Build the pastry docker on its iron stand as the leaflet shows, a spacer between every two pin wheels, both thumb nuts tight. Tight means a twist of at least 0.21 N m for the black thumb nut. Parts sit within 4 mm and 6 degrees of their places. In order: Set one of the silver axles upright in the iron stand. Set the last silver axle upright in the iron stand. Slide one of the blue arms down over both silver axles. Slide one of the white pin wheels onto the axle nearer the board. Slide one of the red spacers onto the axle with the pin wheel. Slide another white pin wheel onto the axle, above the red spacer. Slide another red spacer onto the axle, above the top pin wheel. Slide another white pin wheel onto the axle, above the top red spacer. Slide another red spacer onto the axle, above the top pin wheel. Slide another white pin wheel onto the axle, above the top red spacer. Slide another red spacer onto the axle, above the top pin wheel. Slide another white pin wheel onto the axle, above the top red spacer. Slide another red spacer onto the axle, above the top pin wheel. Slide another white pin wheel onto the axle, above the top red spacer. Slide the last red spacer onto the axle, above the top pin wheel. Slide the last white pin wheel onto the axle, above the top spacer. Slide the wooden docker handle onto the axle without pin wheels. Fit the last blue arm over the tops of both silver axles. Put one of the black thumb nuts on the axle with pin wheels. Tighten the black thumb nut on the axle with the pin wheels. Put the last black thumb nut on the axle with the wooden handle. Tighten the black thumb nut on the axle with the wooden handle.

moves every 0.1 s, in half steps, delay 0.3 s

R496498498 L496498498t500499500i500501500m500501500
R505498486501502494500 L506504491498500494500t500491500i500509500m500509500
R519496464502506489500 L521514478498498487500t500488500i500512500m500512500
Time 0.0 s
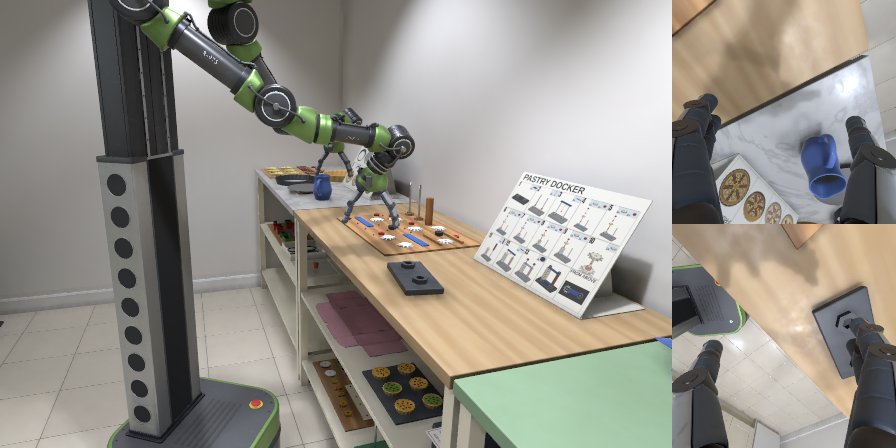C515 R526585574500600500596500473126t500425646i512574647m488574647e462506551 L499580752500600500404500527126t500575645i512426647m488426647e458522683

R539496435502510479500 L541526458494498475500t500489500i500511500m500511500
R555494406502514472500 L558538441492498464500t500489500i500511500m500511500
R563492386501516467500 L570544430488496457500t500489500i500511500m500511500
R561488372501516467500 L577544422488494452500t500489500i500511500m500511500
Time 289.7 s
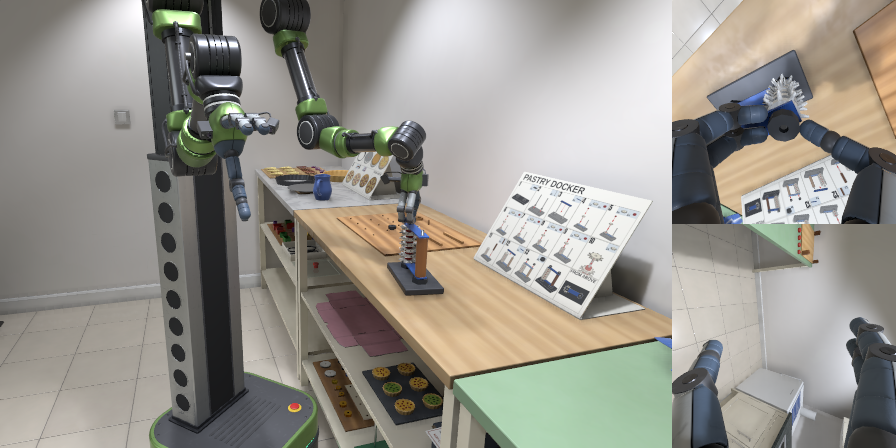C515 R470526418541545421521411460126t500425646i512574647m488574647e419532520 L552582559500600500540500592028t500523629i512477631m488478631e487526608

L498498504500646500500t500499499i500501499m500501499
L498498504499652498500t500496497i500502498m500502498
L498498504499654498500t500492495i500505497m500505497
L500498503498654497500t500491495i500506497m500506497
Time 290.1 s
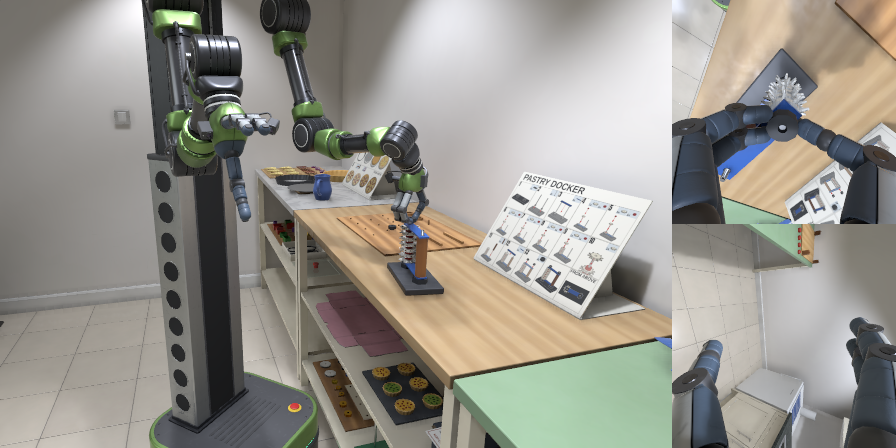C515 R470526418541545421521411460126t500425646i512574647m488574647e419532520 L552582559498600500588501547022t500520630i512481631m488481631e481530615

L501496502498646497500i500506497
L504494502496606495500m500507497
Lt500493497
hold
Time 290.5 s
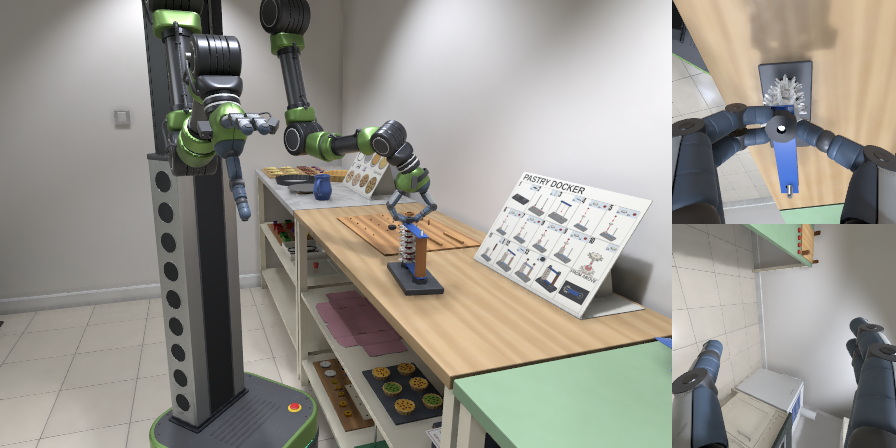C515 R470526418541545421521411460126t500425646i512574647m488574647e419532520 L552583559498600502597502477019t500518628i512482630m488481630e475533624

L498496501497508500500
L498496501
hold
hold
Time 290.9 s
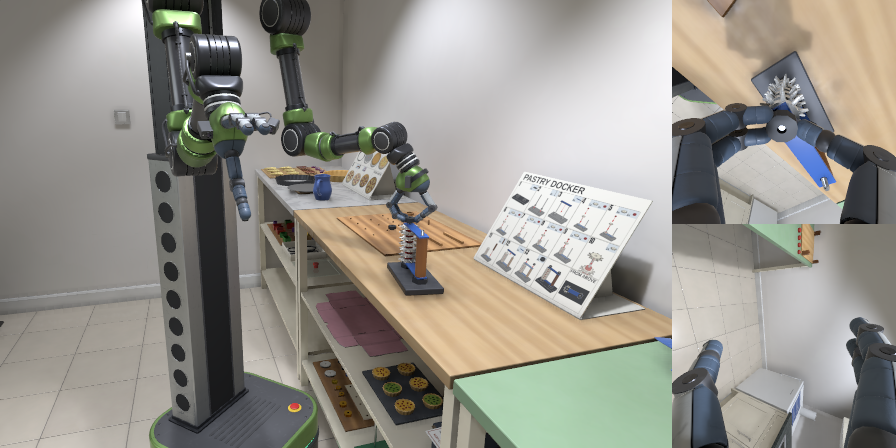C515 R470526418541545421521411460126t500425646i512574647m488574647e419532520 L552582559500600500588500452019t500519629i512482630m488482630e473533627

L500496503499496498500t500496498i500503499m500503499
L500496503500484500500t500501500i500501500m500501500
L497498502500446500500t500502500i500498500m500499500
L497498502500406500500t500502500i500497500m500497500
L498498501500374500500t500502500i500496500m500496500
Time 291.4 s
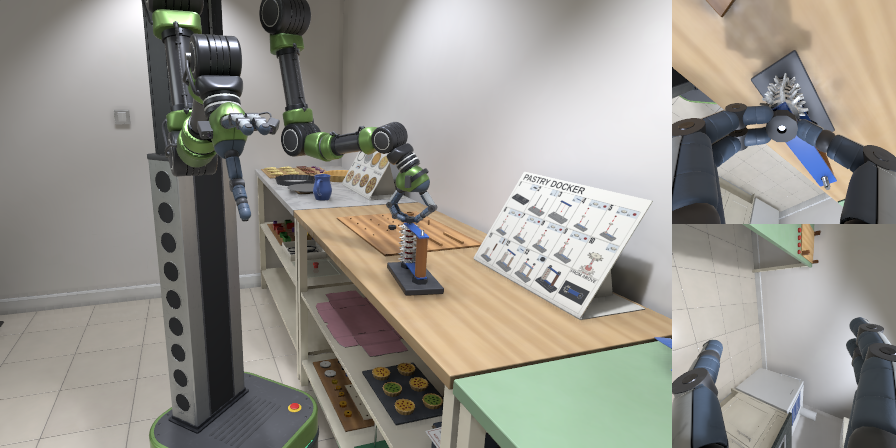C515 R470526418541545421521411460126t500425646i512574647m488574647e419532520 L552582559500600500589500454021t500520629i512482630m488481630e473533627

L500498500500358500500
L501498502502352499500m500499500
L501498502502350499500t500501499
L501498502502350499500t500500499
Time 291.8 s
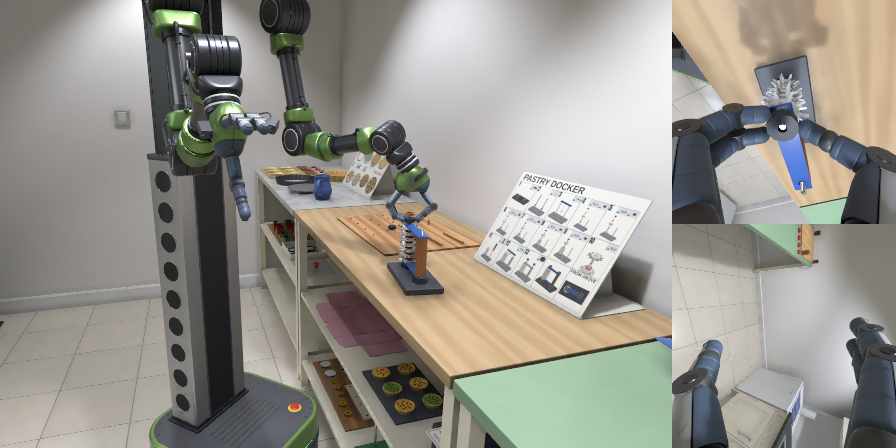C515 R470526418541545421521411460126t500425646i512574647m488574647e419532520 L552582560499600500600501499027t500522630i512478631m488478631e476532622

L501498502502358499500
L500498503502396499500
L501496504503440500500
L498498504503476500500
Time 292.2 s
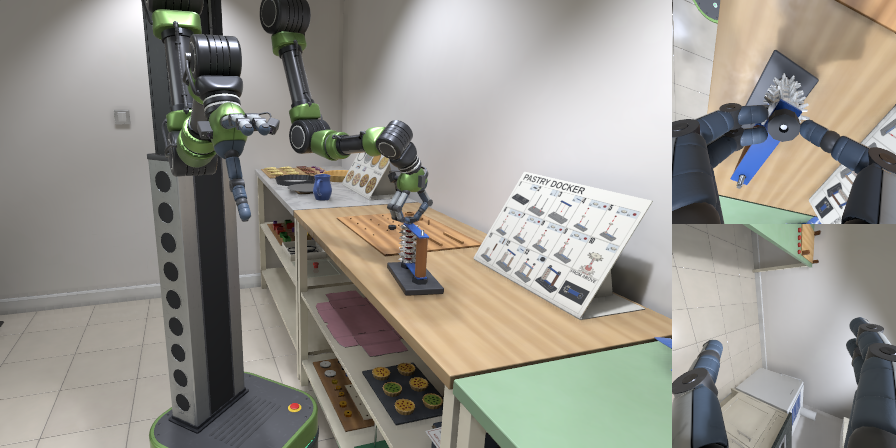C515 R470526418541545421521411460126t500425646i512574647m488574647e419532520 L552582559500600499562501578028t500523629i512477631m488478631e484528612

hold
Lt500501501
L500498503
L500498503500524500500t500496501i500505500m500505500
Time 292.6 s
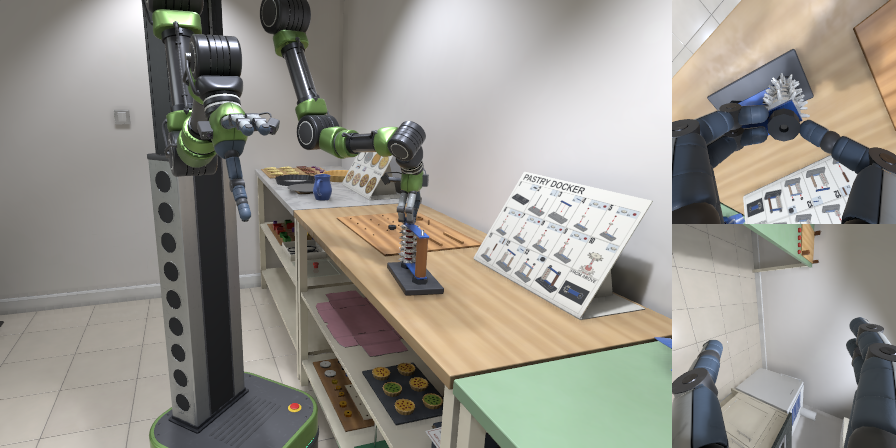C515 R470526418541545421521411460126t500425646i512574647m488574647e419532520 L552582559500600500540500592028t500523629i512477631m488478631e487526608

L500500503498568501500t500495500
L498500504498612501500t500495500i500505500m500505500
L498498504500638500500t500500499i500505500m500500499
L498498504499650498500t500497498i500501499m500502499
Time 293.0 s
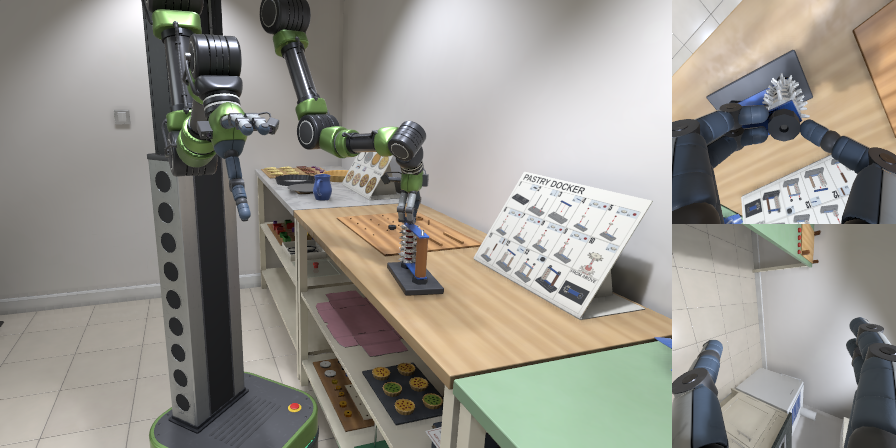C515 R470526418541545421521411460126t500425646i512574647m488574647e419532520 L552582559500600500550500587023t500521630i512481631m488481631e486527609

L498498504500652497500t500494497i500503498m500504498
L500498503498654497500t500490496i500505497m500506498
L500498503498654497500t500491496m500507497
L502498503498628497500i500506497
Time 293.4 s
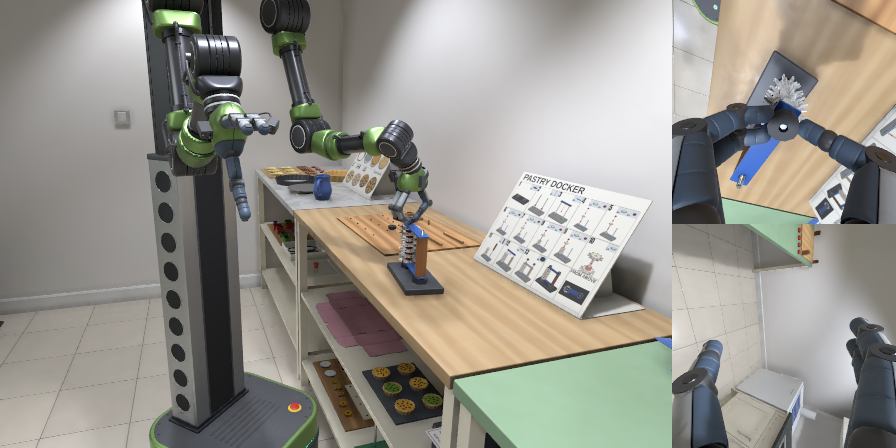C515 R470526418541545421521411460126t500425646i512574647m488574647e419532520 L552582559498600500593501538022t500520629i512482631m488481630e478531619

L504498502496584495500
hold
Lt500493497
Lt500495498i500504498m500506498
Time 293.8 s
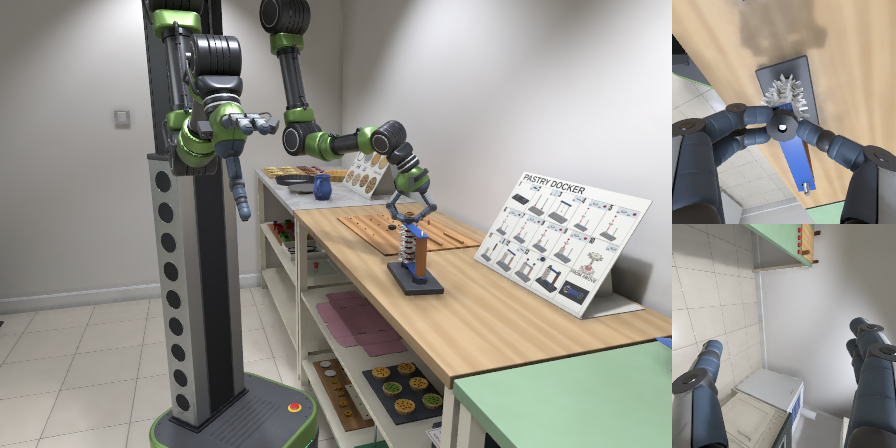C515 R470526418541545421521411460126t500425646i512574647m488574647e419532520 L552582559499600501593502462020t500519629i512482631m488481631e474533626

L498498501
Lt500494497
L497498502500498500500t500497498i500502499m500503499
L500498503500494500500t500499500i500501500m500501500
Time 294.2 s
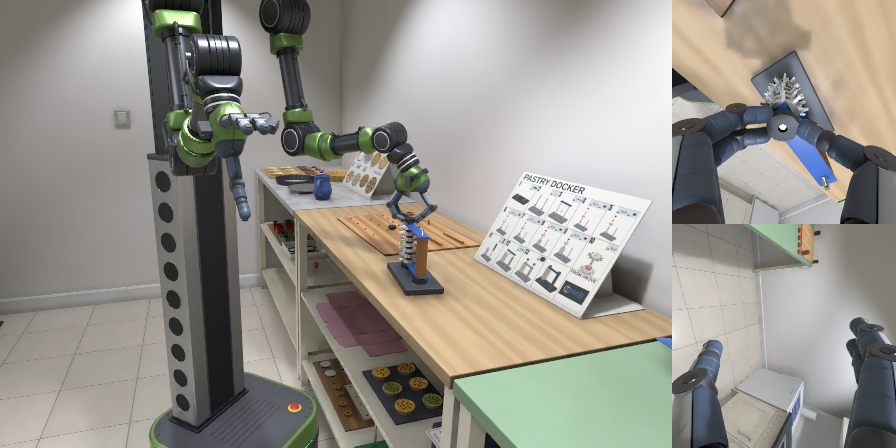C515 R470526418541545421521411460126t500425646i512574647m488574647e419532520 L552582559500600500588500452021t500520630i512482631m488481631e473533627

L498498504500470500500t500501500i500499500m500499500
L498500504500430500500t500503500i500497500m500497500
L497500502500392500500t500503500i500496500m500496500
L498500501500366500500
L500498500499356498500m500499500
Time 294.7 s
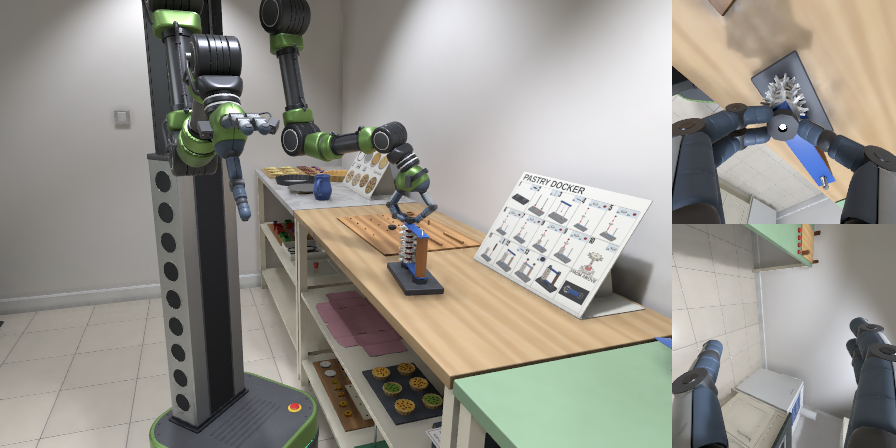C515 R470526418541545421521411460126t500425646i512574647m488574647e419532520 L552582559500600500591500459023t500521630i512481631m488480631e474533626

L502496499500352497500
L503496500500350497500
L501496502502350499500
L502496503503370500500
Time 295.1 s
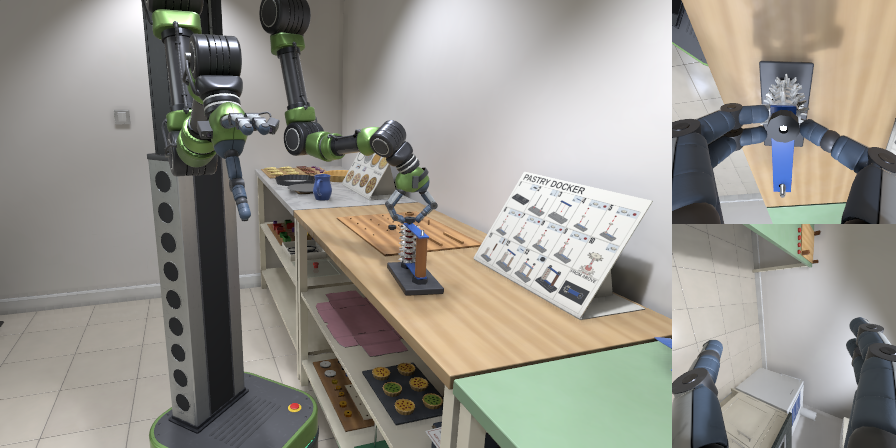C515 R470526418541545421521411460126t500425646i512574647m488574647e419532520 L552583559499600499596501527029t500523630i512478631m488477631e478531618

L501496504503414500500
L500498503503456500500
L498498504
hold
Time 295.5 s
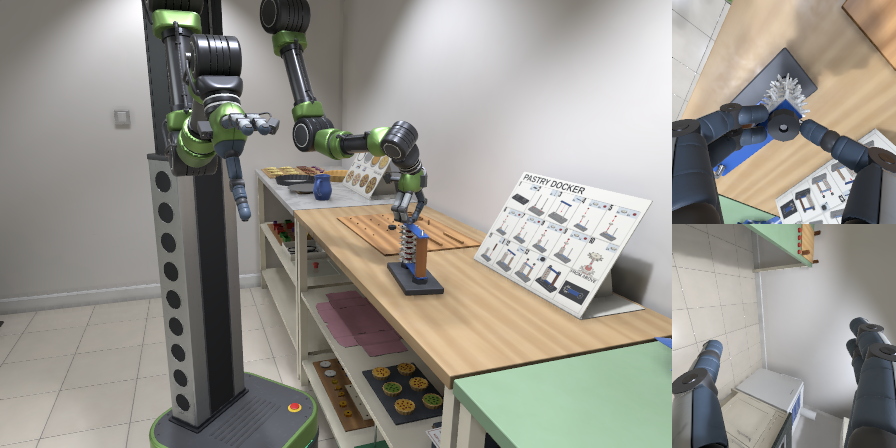C515 R470526418541545421521411460126t500425646i512574647m488574647e419532520 L552582559500600499546500589029t500523630i512478631m488477631e486527609

hold
L500500503498546501500t500496500i500504500m500504500
L500500503498592501500t500494500i500506500m500505500
L500500503500632500500m500505500
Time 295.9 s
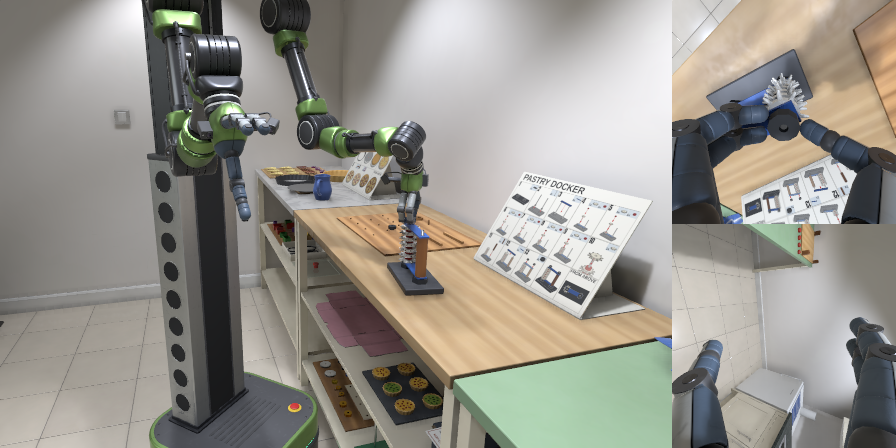C515 R470526418541545421521411460126t500425646i512574647m488574647e419532520 L552582559500600500540500592029t500523630i512478631m488477631e487526608

L498498504500646500500t500500499i500506499m500501499
L498498504500652497500t500497498i500502499m500502499
L498498504499652498500t500493496i500503498m500504498
L500498503498654497500t500490495i500505497m500506497
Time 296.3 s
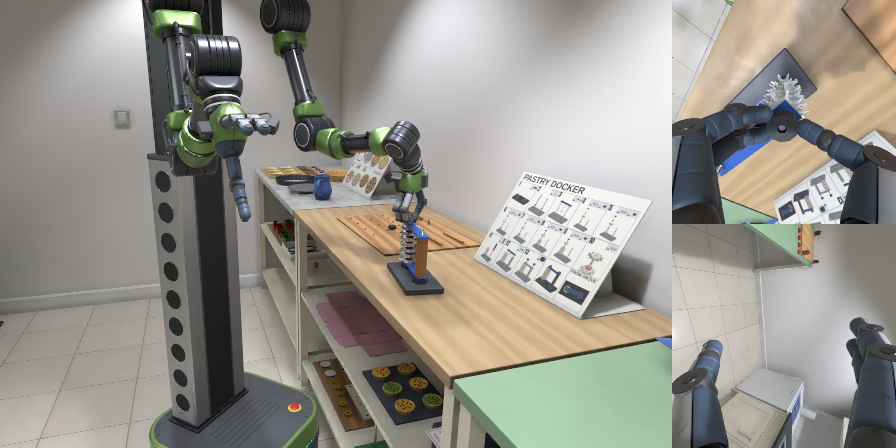C515 R470526418541545421521411460126t500425646i512574647m488574647e419532520 L552582559499600500577501564022t500520631i512482631m488480631e481530615

L501498502498646497500m500507497
L504496502496606495500i500506497
L503496500496560495500
L501496502
